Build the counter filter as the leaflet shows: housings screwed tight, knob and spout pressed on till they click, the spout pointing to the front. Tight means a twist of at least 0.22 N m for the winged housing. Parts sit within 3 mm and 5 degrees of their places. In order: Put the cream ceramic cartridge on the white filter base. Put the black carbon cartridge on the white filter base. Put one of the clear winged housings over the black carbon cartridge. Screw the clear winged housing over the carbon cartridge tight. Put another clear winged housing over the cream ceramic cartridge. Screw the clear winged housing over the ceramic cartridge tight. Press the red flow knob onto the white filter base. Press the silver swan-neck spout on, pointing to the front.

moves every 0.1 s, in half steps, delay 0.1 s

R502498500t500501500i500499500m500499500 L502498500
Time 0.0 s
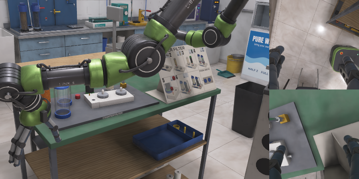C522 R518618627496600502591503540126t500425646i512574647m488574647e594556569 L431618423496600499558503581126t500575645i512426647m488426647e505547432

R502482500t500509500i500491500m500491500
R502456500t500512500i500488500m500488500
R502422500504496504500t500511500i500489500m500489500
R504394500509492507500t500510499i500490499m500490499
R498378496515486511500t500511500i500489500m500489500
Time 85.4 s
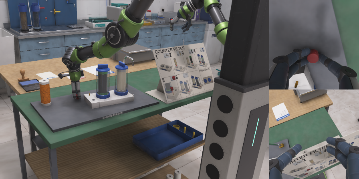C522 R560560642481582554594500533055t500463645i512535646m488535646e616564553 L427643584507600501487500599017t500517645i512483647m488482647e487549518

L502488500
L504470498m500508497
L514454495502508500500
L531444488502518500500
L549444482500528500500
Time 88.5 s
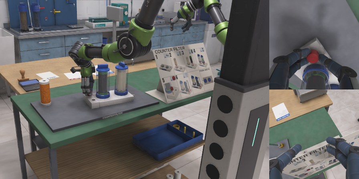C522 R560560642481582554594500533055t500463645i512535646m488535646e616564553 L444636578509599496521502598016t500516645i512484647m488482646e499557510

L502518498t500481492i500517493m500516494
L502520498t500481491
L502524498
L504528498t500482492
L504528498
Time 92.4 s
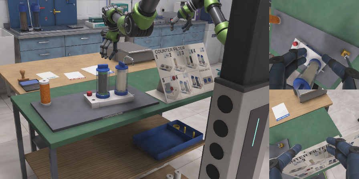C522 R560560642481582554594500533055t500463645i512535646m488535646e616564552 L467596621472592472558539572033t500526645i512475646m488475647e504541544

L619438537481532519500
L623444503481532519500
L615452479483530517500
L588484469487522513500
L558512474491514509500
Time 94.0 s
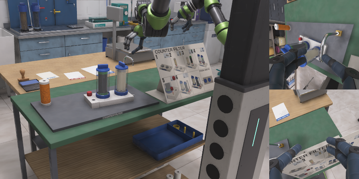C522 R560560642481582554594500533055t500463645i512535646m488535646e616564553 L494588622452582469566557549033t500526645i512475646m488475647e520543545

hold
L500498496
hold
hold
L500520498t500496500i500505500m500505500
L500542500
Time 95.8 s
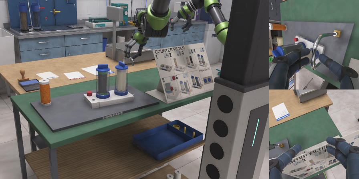C522 R560560642481582554594500533055t500463645i512535646m488535646e616564553 L494599622452582469566557549017t500517645i512484647m488484646e520543545

L500498496t500496500i500505500m500504500
Lt500496500i500505500m500504500
Lt500496500i500505500m500504500
Lt500496500i500505500m500504500
Lt500501500i500500499m500505500
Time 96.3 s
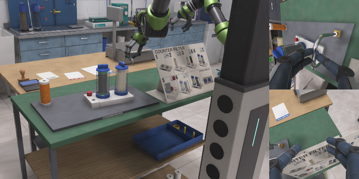C522 R560560642481582554594500533055t500463645i512535646m488535646e616564553 L494598622452582469566557549007t500513646i512489647m488488647e520543545

Lt500497498i500503498m500502499
Lt500493497i500506497m500504498
Lt500489495i500508497m500505497
Lt500490496m500506497
hold
hold
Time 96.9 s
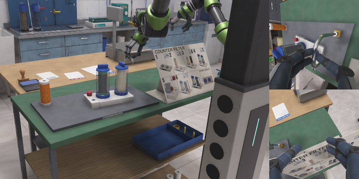C522 R560560642481582554594500533055t500463645i512535646m488535646e616564553 L494599622452582469566557549005t500512645i512490646m488489646e520543545

hold
L500482496t500486494i500512496m500510496
L500462498t500481490i500516493m500515493
L498440498
L490428501500504500500
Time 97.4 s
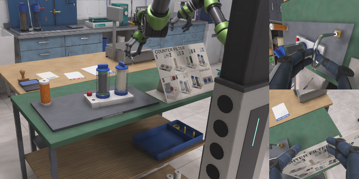C522 R560560642481582554594500533055t500463645i512535646m488535646e616564553 L494594622452582469566557549004t500511644i512490646m488490646e520543545

L463432509500514500500t500482491
L431444519500530500500
L406458527500548500500
L394468530500564500500
L388470530500572502500
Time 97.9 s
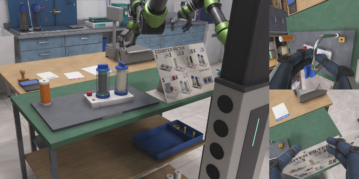C522 R560560642481582554594500533055t500463645i512535646m488535646e616564553 L480583627446582481576557532004t500511644i512490646m488490646e514540548

L388472530502576502500
L388470530502576504500
L388470530502576504500
L388474524502576504500
L389474518502578504500
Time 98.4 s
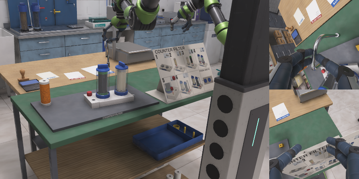C522 R560560642481582554594500533055t500463645i512535646m488535646e616564552 L456577635443581513580559489004t500511644i512490646m488490646e504536549

L392478506502578506500
L393480494500578506500
L396482480498576506500
L399484465498576506500
L402488453498576504500
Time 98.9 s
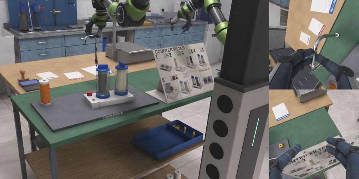C522 R560560642481582554594500533055t500463645i512535646m488535646e616564552 L434574634456579542560561448004t500511644i512490646m488490646e491533546

L407490441498578504500
L419494430496578504500
L430500419496578506500
L449504414496576506500
L467508410496576504500t500483492i500517492m500515493
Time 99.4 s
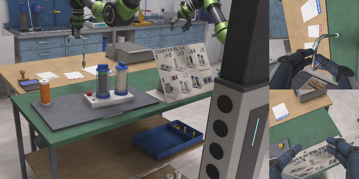C522 R560560642481582554594500533055t500463645i512535646m488535646e616564552 L416573619485579559517561423004t500511644i512490646m488490646e480533538

L487510411496576504500
L503512411496576504500
L524516414496578504500
L540520415496578504500
L558524413496578504500
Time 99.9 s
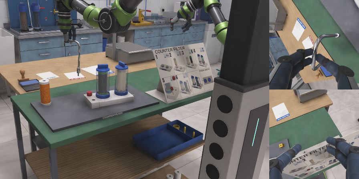C522 R560560642481582554594500533055t500463645i512535646m488535646e616564552 L418576603513580558476559423004t500511644i512490646m488490646e479539528

L570526415496576504500
L578526414496576502500
L580524416496576502500
L578524420496572500500
L573524426494564496500
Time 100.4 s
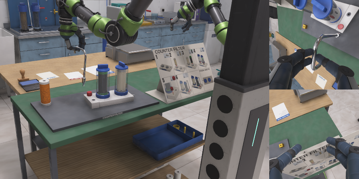C522 R560560642481582554594500533055t500463645i512535646m488535646e616564553 L434582585539582541438557446004t500511644i512490646m488490646e488549518

L565526435494548494500
L554528444494532494500
L537534461
L522536478
L509528491
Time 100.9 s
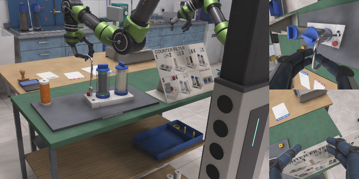C522 R560560642481582554594500533055t500463645i512535646m488535646e616564553 L444589574549582528428557460004t500511644i512490646m488490646e494554513

hold
L502504498500502500500
hold
hold
hold
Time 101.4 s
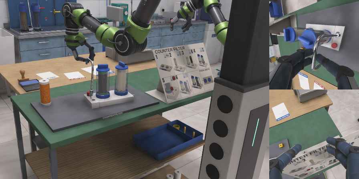C522 R560560642481582554594500533055t500463645i512535646m488535646e616564553 L445591574550582527428557460004t500511644i512490646m488490646e495555512

L502498498499500492500
L502500500499502488500
L500498500499502488500
hold
L502498498
hold
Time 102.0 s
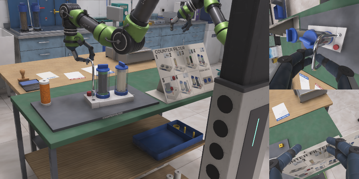C522 R560560642481582554594500533055t500463645i512535646m488535646e616564553 L445591574555579527431561461004t500511644i512490646m488490646e492553513

hold
hold
hold
L504498500
hold
hold
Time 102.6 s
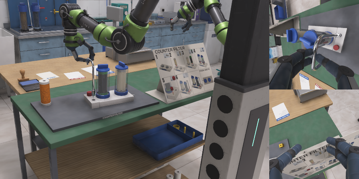C522 R560560642481582554594500533055t500463645i512535646m488535646e616564553 L445591574555579527431561461004t500511644i512490646m488490646e493554513

hold
hold
L500502498502498500500m500516492
L500506498
L500510498
L502512498
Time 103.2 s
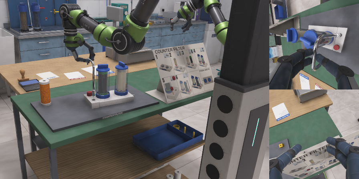C522 R560560642481582554594500533055t500463645i512535646m488535646e616564553 L445591574555579528432561461004t500511644i512490646m488490646e493554513

L502512498
L502510498
L502498498
Lt500484493i500518491
hold
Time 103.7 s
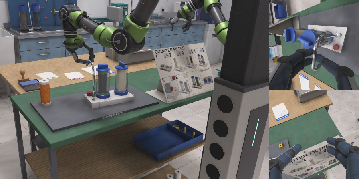C522 R560560642481582554594500533055t500463645i512535646m488535646e616564553 L445593574555579528432562461004t500511644i512490646m488490646e493554513

hold
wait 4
L502502498
hold
hold
hold
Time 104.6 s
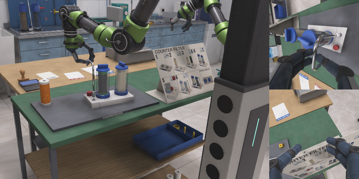C522 R560560642481582554594500533055t500463645i512535646m488535646e616564553 L445593574555579528432561461004t500511644i512491646m488490646e493554513

hold
L504500500
L504498498
hold
L502496496
L500496496
L498498498
L500502498
hold
L502504498
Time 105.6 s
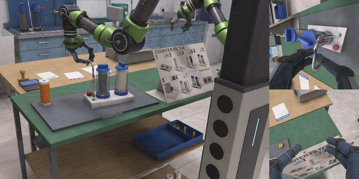C522 R560560642481582554594500533055t500463645i512535646m488535646e616564553 L444593574555579528432561461004t500511644i512491646m488490645e493554513

hold
L504504500
L504502500
L502498500
L502498500
L504498500
L506496502
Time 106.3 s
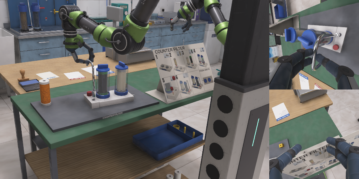C522 R560560642481582554594500533055t500463645i512535646m488535646e616564553 L444593574555579528432562461004t500511644i512491646m488490645e493554513

L506498500
L502500500
hold
L500502498
L502504498
L502502498
L502502498
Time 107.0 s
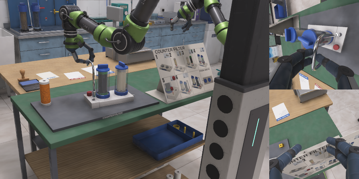C522 R560560642481582554594500533055t500463645i512535646m488535646e616564553 L445593575555579528432561461004t500511644i512491646m488490645e493554513

L504500498
L506498496
L508498495
hold
L504496496
L502498496
L502502498
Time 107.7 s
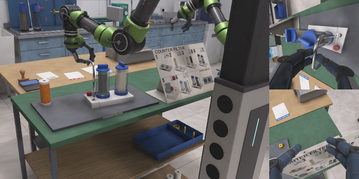C522 R560560642481582554594500533055t500463645i512535646m488535646e616564553 L445593574555579528432561461004t500511644i512491646m488490645e493554513

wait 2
L502502498
L500500498
L500498496
L500498494
hold
L500496496
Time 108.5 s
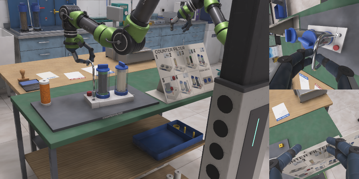C522 R560560642481582554594500533055t500463645i512535646m488535646e616564553 L445592574555579528432561461004t500511644i512491646m488490645e493554513

L500498498
L500500500
L502502502
hold
L504502500
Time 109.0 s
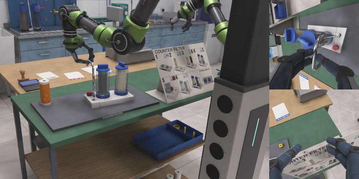C522 R560560642481582554594500533055t500463645i512535646m488535646e616564553 L445593574555579528432562461004t500511644i512491646m488490645e493554513

L502502498
L502502496
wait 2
L500498498
hold
L500496502
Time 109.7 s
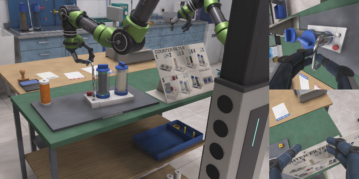C522 R560560642481582554594500533055t500463645i512535646m488535646e616564553 L444593574555579528432562461004t500511645i512491646m488490645e493554513

hold
L502498502
L502502500
hold
L502504498
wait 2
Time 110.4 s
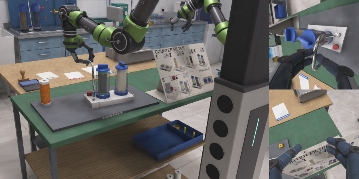C522 R560560642481582554594500533055t500463645i512535646m488535646e616564553 L444593574555579528432561461004t500511645i512491646m488490645e492554513

L502500498
L502498500
L504500500
L504502500
hold
L502504498
L504504498
L504500500
L504500498
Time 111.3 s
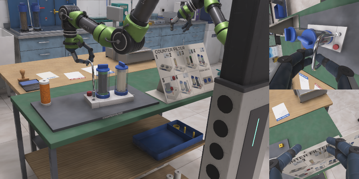C522 R560560642481582554594500533055t500463645i512535646m488535646e616564553 L444593575555579528432561461004t500511644i512491646m488490645e492553513

hold
L502502498
L502504498
hold
L504504498
L506500498
hold
L504502498
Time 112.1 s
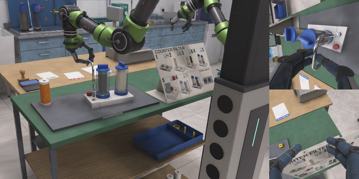C522 R560560642481582554594500533055t500463645i512535646m488535646e616564553 L445593575555579528432561461004t500511644i512491646m488490645e493554513

hold
L502504498
hold
L506502498
L506500496
hold
L502502498
hold
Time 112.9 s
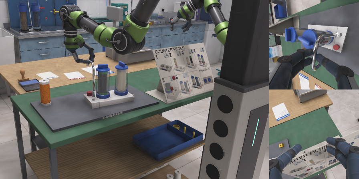C522 R560560642481582554594500533055t500463645i512535646m488535646e616564553 L445593575555579528432561461004t500511644i512491646m488490645e493554513

hold
hold
L506500496
L508500493
L508498493
L506498494
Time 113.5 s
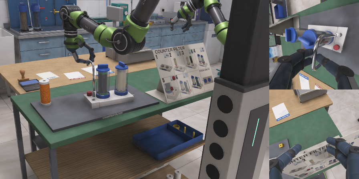C522 R560560642481582554594500533055t500463645i512535646m488535646e616564553 L445593574555579528432561461004t500511644i512491646m488490645e493554513

L504498494
hold
L502496496
L500498496
L500500498
hold
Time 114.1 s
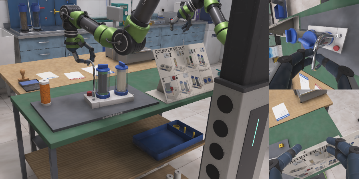C522 R560560642481582554594500533055t500463645i512535646m488535646e616564553 L445592574555579528432561461004t500511645i512491646m488490645e493554512

L502502500
hold
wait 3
L502498494
hold
L500498496
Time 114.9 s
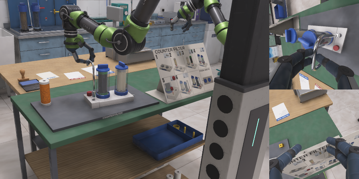C522 R560560642481582554594500533055t500463645i512535646m488535646e616564553 L445592573555579528432561461004t500511645i512491646m488490645e493554512

L498496498
L498498498
L500500498
L502502498
L504504500
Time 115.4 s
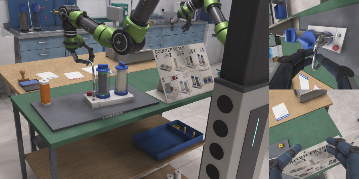C522 R560560642481582554594500533055t500463645i512535646m488535646e616564553 L445593573555579528432561461004t500511645i512491646m488490645e493554512

L504504498
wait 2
L502502500
L500500498
hold
L498498498
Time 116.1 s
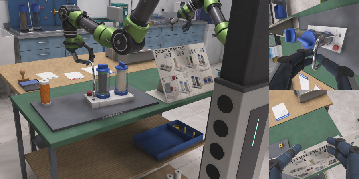C522 R560560642481582554594500533055t500463645i512535646m488535646e616564553 L444593573555579528432562461004t500511645i512491646m488490645e493554513

L500496498
L500496500
L500494502
hold
L500498502
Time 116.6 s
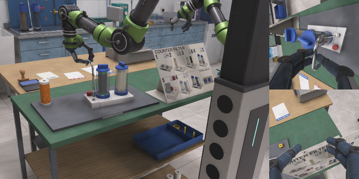C522 R560560642481582554594500533055t500463645i512535646m488535646e616564553 L444592574555579528432562461004t500512645i512491646m488490645e492554513

L502502500
L502504500
L502504498
L502504498
hold
L504502496
L502500498
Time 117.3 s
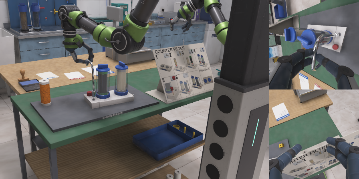C522 R560560642481582554594500533055t500463645i512535646m488535646e616564553 L444593574555579528432561461004t500511645i512491646m488490645e492553513

L502500500
L504498500
L504496502
hold
hold
L502496502
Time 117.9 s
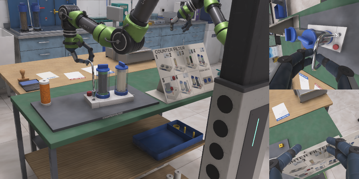C522 R560560642481582554594500533055t500463645i512535646m488535646e616564553 L444592574555579528432561461004t500512645i512491646m488490645e492553513

hold
L502500502
L502502500
L502504500
hold
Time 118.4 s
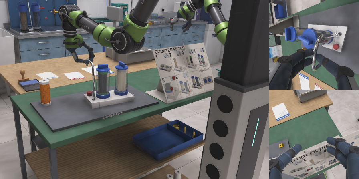C522 R560560642481582554594500533055t500463645i512535646m488535646e616564553 L444593575555579528432561461004t500511645i512491646m488490645e492553513

L502504498
L504504496
L504502496
L506498498
L506500498
L506498498m500515493
L506498498
hold
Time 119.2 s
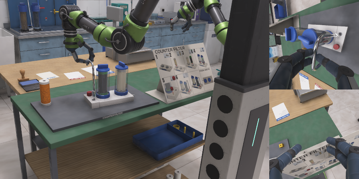C522 R560560642481582554594500533055t500463645i512535646m488535646e616564553 L445592575555579528432561461004t500512645i512491646m488490645e493554513

L506496500
L506496500
L504498498
L502500498
L502504498
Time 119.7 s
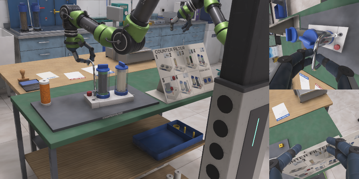C522 R560560642481582554594500533055t500463645i512535646m488535646e616564553 L445592575555579528432561461004t500512645i512491646m488490645e493554513

L502504498
L502504498
L502504498
hold
L504500496
L506500496
L508498493
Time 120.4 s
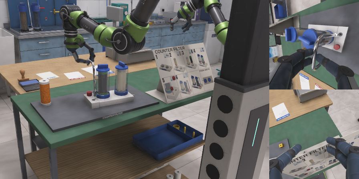C522 R560560642481582554594500533055t500463645i512535646m488535646e616564553 L445592575555579528432562461004t500512645i512491646m488490645e493554513

hold
hold
L504498496
hold
hold
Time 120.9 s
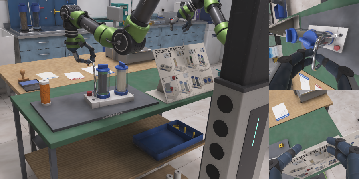C522 R560560642481582554594500533055t500463645i512535646m488535646e616564553 L446592574555579528432561461004t500512645i512491646m488490645e494554513

hold
L502496498
L502492498
L500492498498500500500
L500494500496500502500
L498498500494500502500
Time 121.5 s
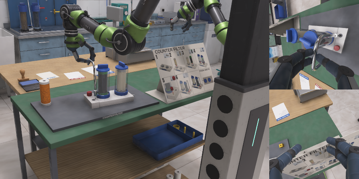C522 R560560642481582554594500533055t500463645i512535646m488535646e616564553 L446591574555579527432561460004t500512645i512491646m488490645e493554513

L500498498494500502500
L498498498494500502500
hold
hold
hold
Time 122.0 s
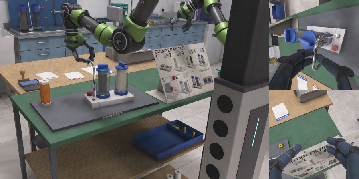C522 R560560642481582554594500533055t500463645i512535646m488535646e616564553 L445592574554581524431558458004t500512645i512491646m488490645e493553514

L500500498
L496500498
L496502498
L496500498
hold
hold
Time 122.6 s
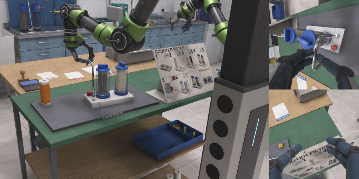C522 R560560642481582554594500533055t500463645i512535646m488535646e616564553 L444592574554581524431558458004t500512645i512491646m488490645e492553514

L500498498
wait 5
L504500500
L504504500
L504506500
L502508498
